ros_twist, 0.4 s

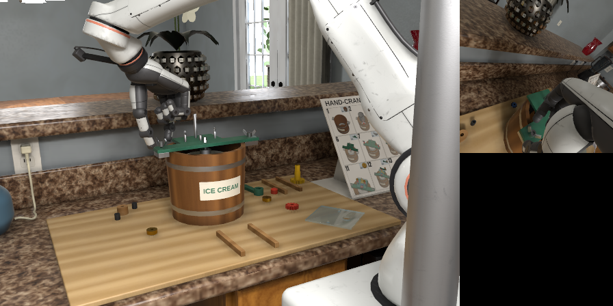R 665 214 221, 3 -6 -100, 55 -83 6, 23, tips 21 35 177, 22 98 178, 9 61 105, -14 58 94, -30 55 84. Base. Camera -346 516 430, 88 -42 -24, -44 -90 -3

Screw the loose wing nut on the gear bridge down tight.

twist: {linear: {x: -0.026, y: -0.010, z: 0.001}, angular: {x: 0.06, y: 0.04, z: 0.64}}
gripper: {position: 0.023}
thumb: {thumb_x: 0.000, thumb_y: 0.000, thumb_z: 0.000}
index: {index_x: 0.000, index_y: 0.000, index_z: 0.000}
middle: {middle_x: 0.000, middle_y: 0.000, middle_z: 0.000}
ring: {ring_x: 0.000, ring_y: 0.000, ring_z: 0.000}
little: {little_x: 0.000, little_y: 0.000, little_z: 0.000}
cmd_vel: {linear: {x: 0.000, y: 0.000}, angular: {z: 0.000}}
